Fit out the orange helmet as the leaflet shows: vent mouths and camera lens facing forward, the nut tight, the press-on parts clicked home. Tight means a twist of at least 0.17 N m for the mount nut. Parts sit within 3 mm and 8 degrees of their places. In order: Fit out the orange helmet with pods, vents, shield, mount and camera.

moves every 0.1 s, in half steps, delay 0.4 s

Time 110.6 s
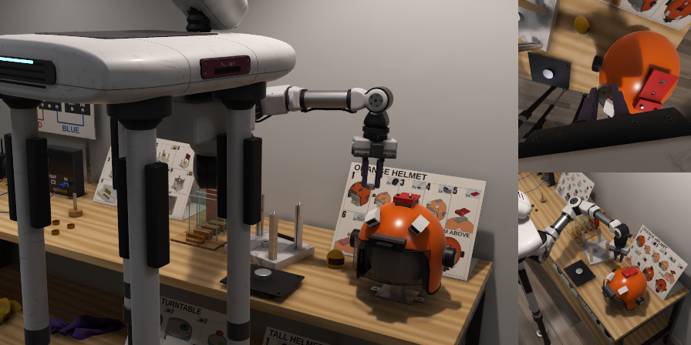C515 R578613645497600496600503502024e494564675

R530498498501500498500
hold
hold
hold
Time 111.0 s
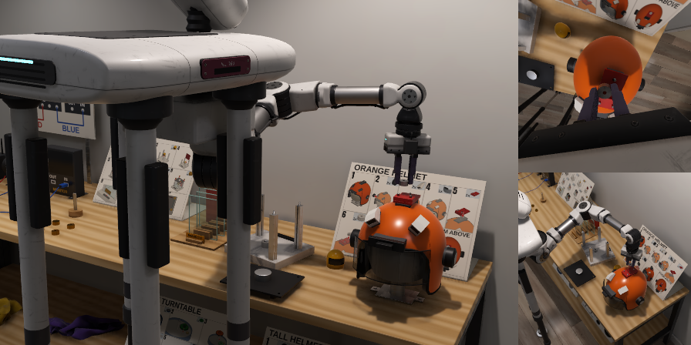C515 R596610641499600500600501503024e512561669

hold
hold
R499510504
R500520510
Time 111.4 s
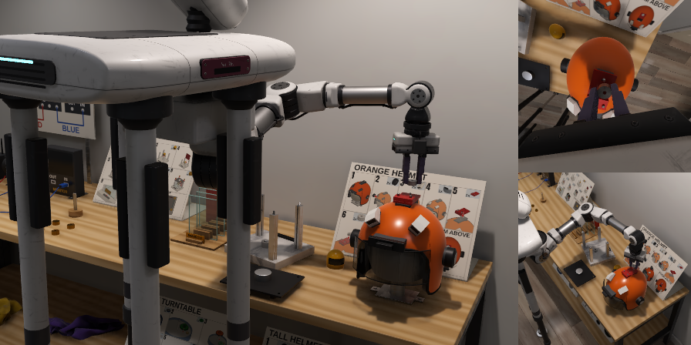C515 R602609641499600500600501503024e515561667

R500522510
R501518506e499516504
R500514500
R500512500
R500510500
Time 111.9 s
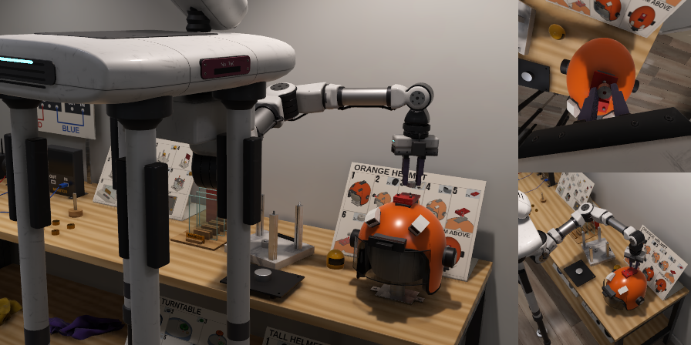C515 R601611642499600500600501503024e515562668

R500510500500506500500
R501508498500544500500
R502504497500584500500
R502504497500602500500
